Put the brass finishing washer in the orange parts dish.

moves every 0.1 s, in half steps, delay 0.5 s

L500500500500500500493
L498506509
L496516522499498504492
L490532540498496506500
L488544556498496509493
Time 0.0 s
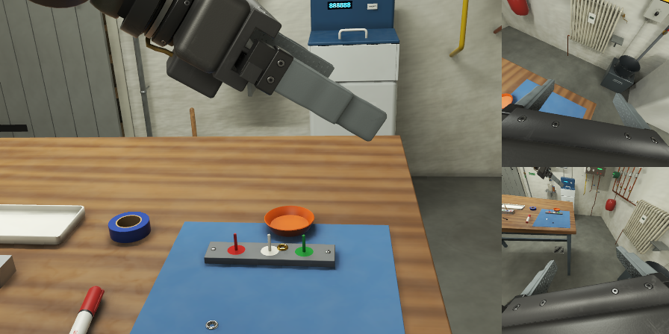C524 R514537197531537588592466482110e484534079 L516534347581557512514501401110e408498371

L484554571497496510500
L481562581496494512494
L481566586496492515500
L481568588496492515493
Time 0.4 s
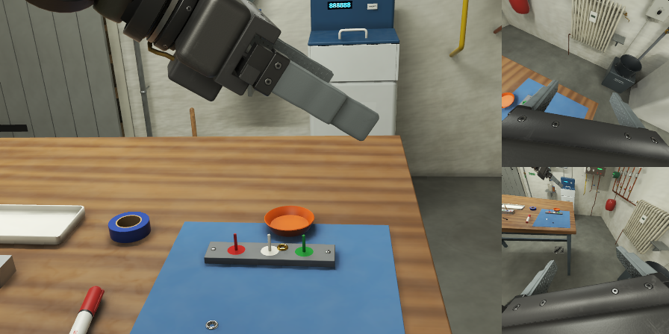C524 R514537196531537588592466482110e484534079 L515538351580559513516501401097e406500371

L482568587498494513500
L481566586498494513493
L481568586498494513500
L481568586496492515494
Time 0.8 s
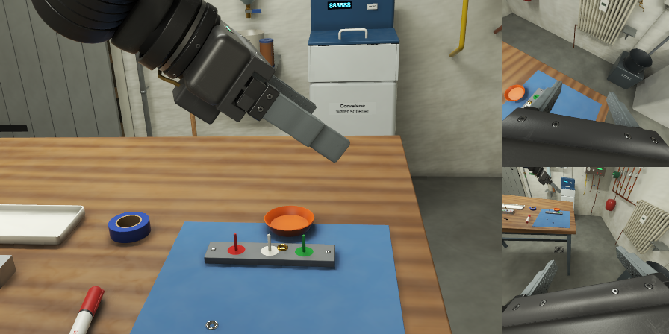C524 R514537197531537588592466482110e484534079 L512550367574566514519500402084e401502371

L482568584498492513500
L482570584498492513493
L483574580496494512500
L482574577496494512493
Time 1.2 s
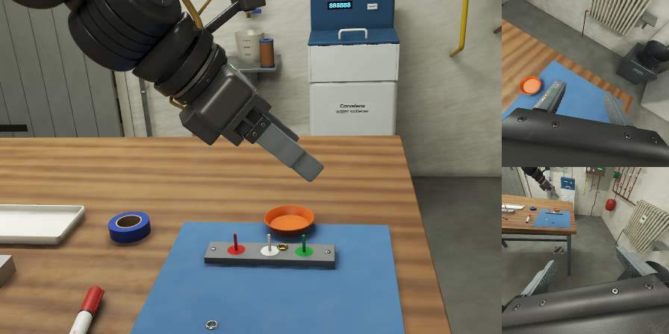C524 R514537197531537588592466482110e484534079 L509564384567573515523500403070e401504371

L485574564497494510500
L490572547500496507500
L494562525
L498548509
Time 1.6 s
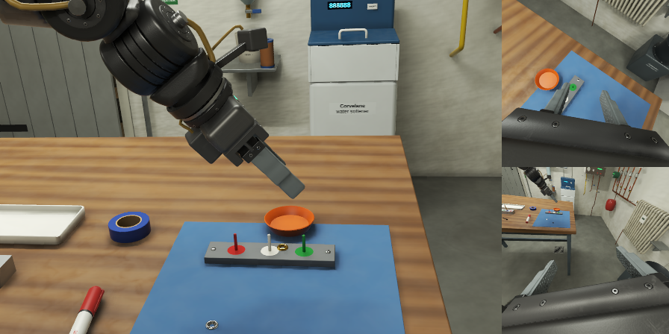C524 R514537197531537588592466482110e484534079 L506578401559579516528499404057e407506373

L500532500
L498518499
L498508499
hold
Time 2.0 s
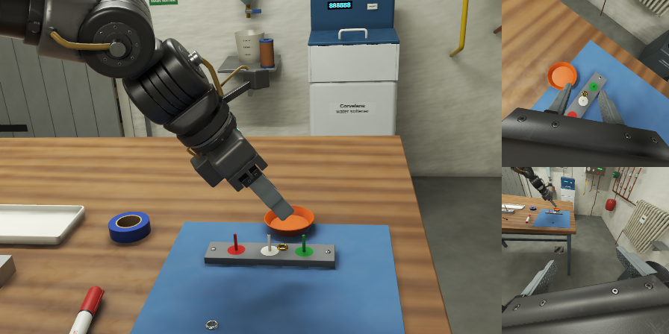C524 R514537197531537588592466482110e484534079 L504591411554583516530499405050e413510375

L500500500
hold
hold
L504500498500498503473
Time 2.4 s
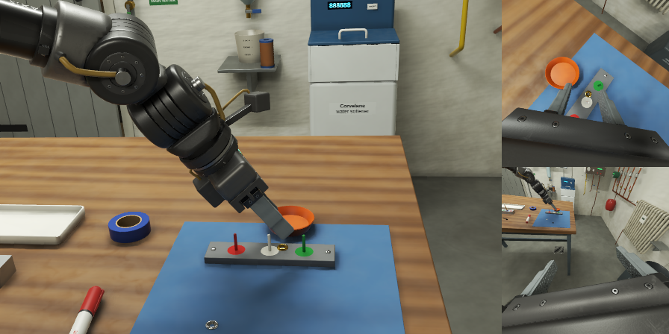C524 R514537197531537588592466482110e484534079 L504597412554582517530500405050e415512376

L508500493500496503500
L512504491
L512508491
L508512493
L505514496
L501514498
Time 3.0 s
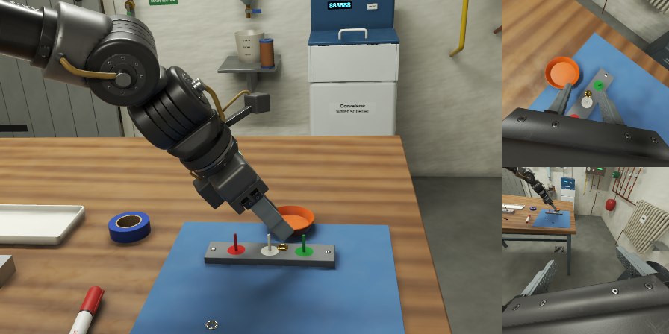C524 R514537197531537588592466482110e484534079 L504597412553583517531500405050e415513376

L500512500
L500510500
L500508500
hold
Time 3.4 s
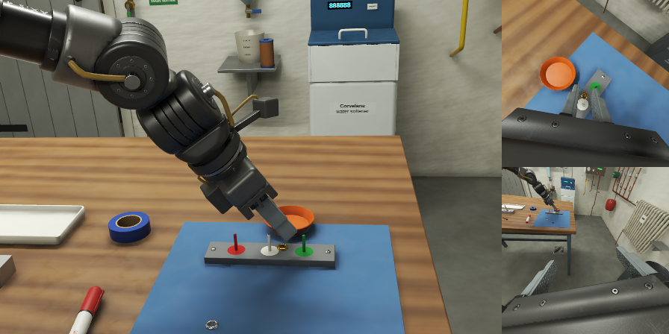C524 R514537197531537588592466482110e484534079 L506599410553583518532500405023e417514376

hold
hold
L501500498500500497497
L501504498
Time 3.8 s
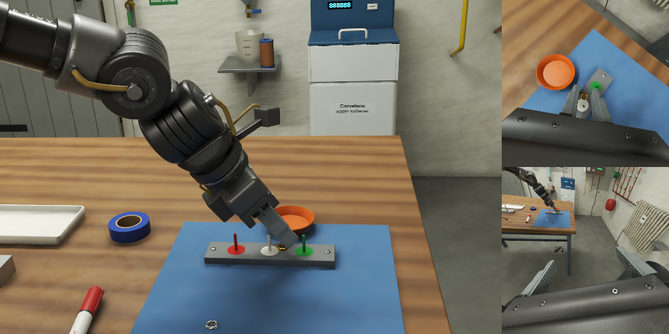C524 R514537197531537588592466482110e484534079 L506601410553583518532500405023e418515376

hold
L498506499
L498506499
L500506500
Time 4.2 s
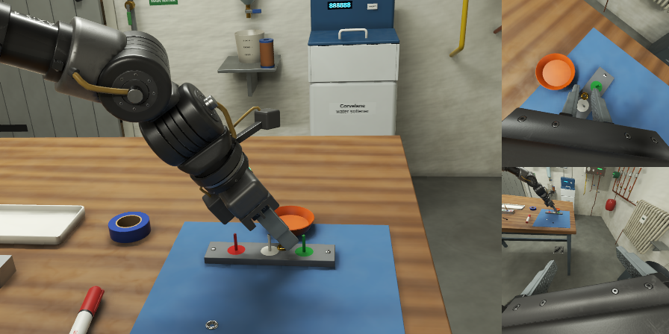C524 R514537197531537588592466482110e484534079 L506602410553583518532500405023e418515376

L500506500
L500506500
L500500500
hold
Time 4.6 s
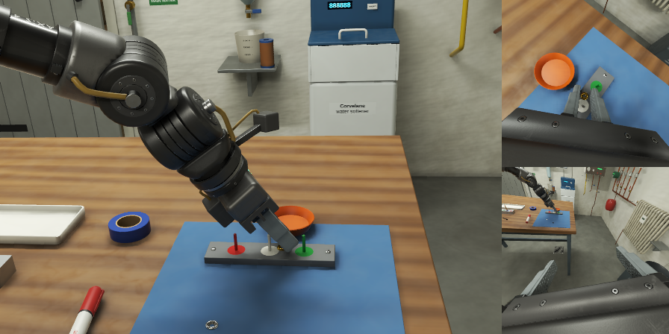C524 R514537197531537588592466482110e484534079 L506603410554582518532500405020e418515376

hold
hold
hold
hold
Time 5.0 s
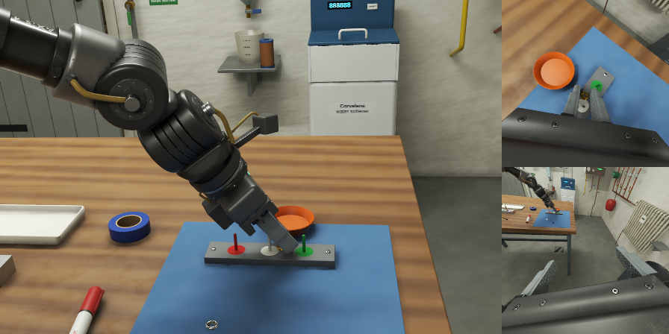C524 R514537196531537588592466482110e484534079 L506603410554582518532500405020e418515376

L500500500500500500492
hold
L500502500
L500502500500500500496
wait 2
L500500500
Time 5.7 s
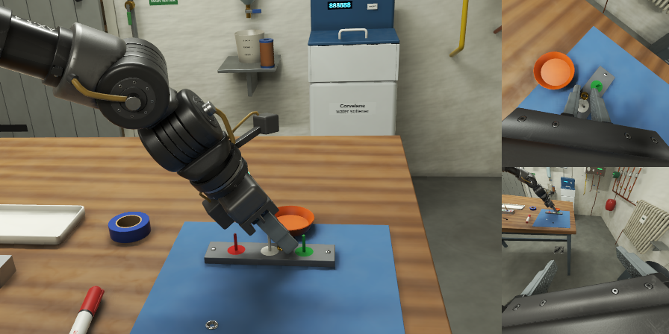C524 R514537197531537588592466482110e484534079 L506603410554582518532500405015e418515376

L500494500
L500486500
L500474500
L498464499
L500460500
L500464500
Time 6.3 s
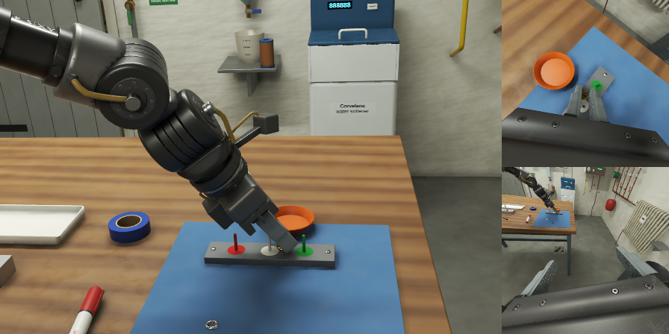C524 R514537197531537588592466482110e484534079 L506603410554582518532500405014e418515376

L500478500
hold
L500498500
hold
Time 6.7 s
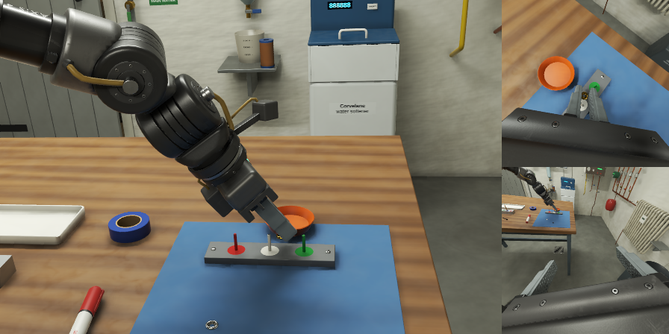C524 R514537197531537588592466482110e484534079 L506597410554582518532500405014e416513376

hold
L500498503501496498500
L501494508501492498500
L502490517500484500500
L503486522500478500500
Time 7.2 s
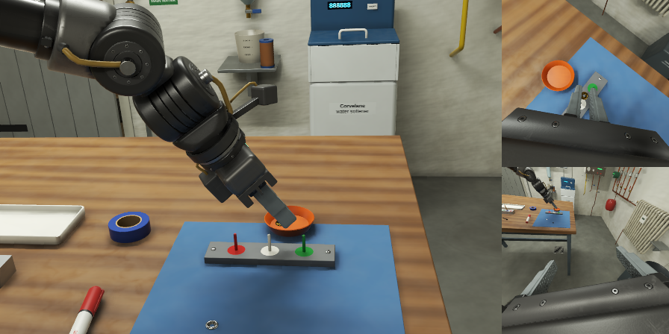C524 R514537197531537588592466482110e484534079 L506594410554582518532500405014e415512376

L504488531500472500500
L505490536500470500500
L506494539501468498500
L506498542501466498500
L506506542501466498500
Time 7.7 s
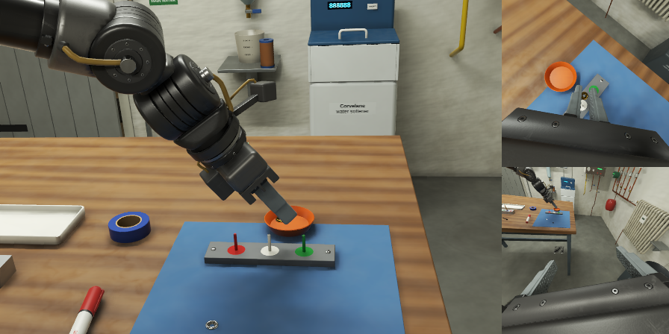C524 R514537197531537588592466482110e484534079 L506593412553582522539500408014e416512376

L505512544501466498500
L504526535503472500500
L502540521502482501500
L501544508
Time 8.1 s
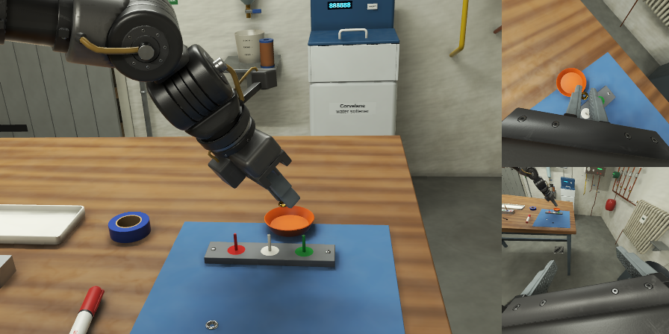C524 R514537197531537588592466482110e484534079 L508591419547582533558500418014e420515376

L500536503500498500500
L500522500
hold
hold
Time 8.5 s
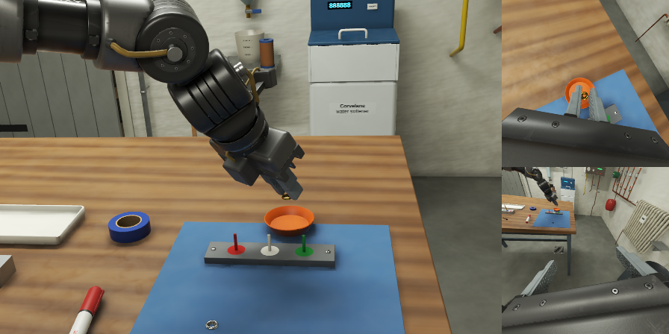C524 R514537197531537588592466482110e484534079 L509593427541581542572499431014e425518377

hold
L498502499
L498506499
L500510500
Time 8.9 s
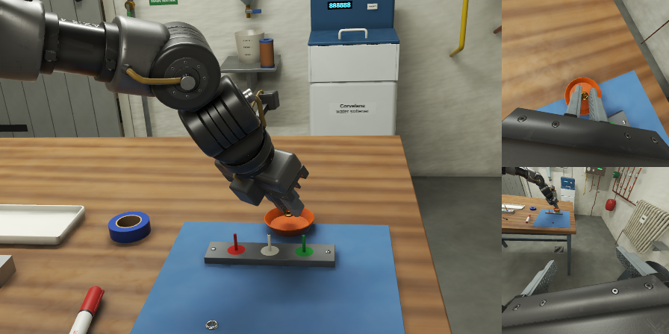C524 R514537197531537588592466482110e484534079 L509601428539581543575500434014e428521377

L500512500
L500514500
L500512500
L500508500
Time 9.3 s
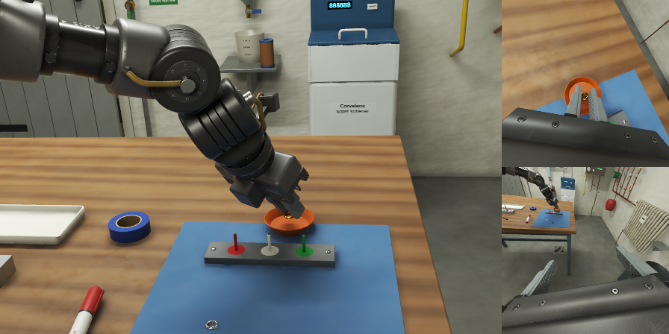C524 R514537197531537588592466482110e484534079 L509602428539581543575500434014e428521377

L500506500
L500506500
L500500500
hold
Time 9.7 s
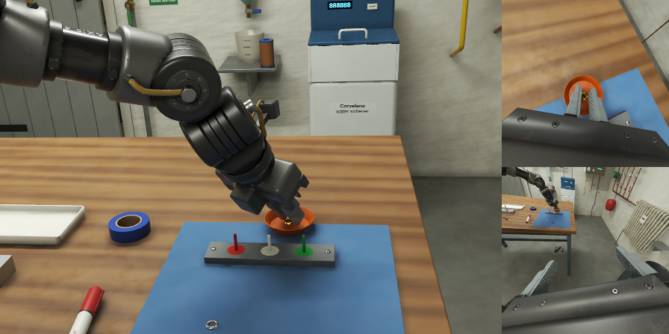C524 R514537197531537588592466482110e484534079 L509604428539581543575500434014e429522377

L500500500
hold
hold
hold
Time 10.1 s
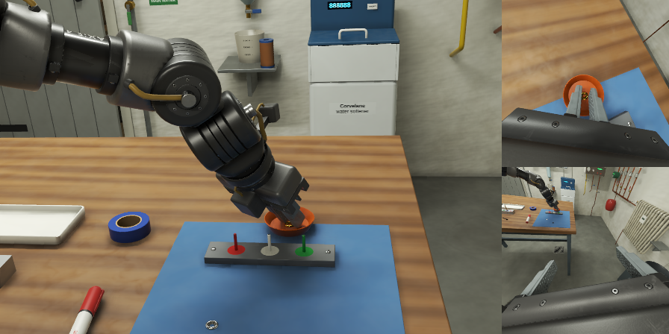C524 R514537196531537588592466482110e484534079 L509605428539581544575500434014e429523377

L500500500499500502510
L500498500499502502509
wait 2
L500490500
L500480500
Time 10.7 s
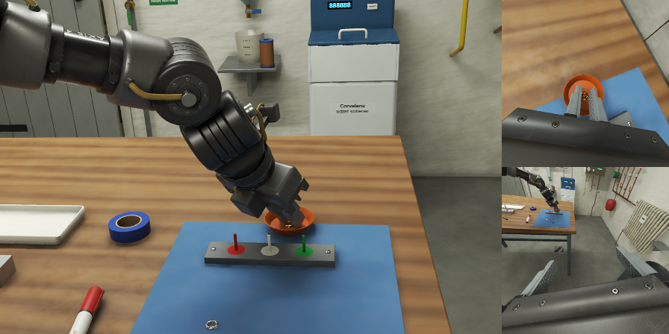C524 R514537197531537588592466482110e484534079 L509605428539581543575500434014e429523377

L500462500
L498446496
L491432488
L484426481
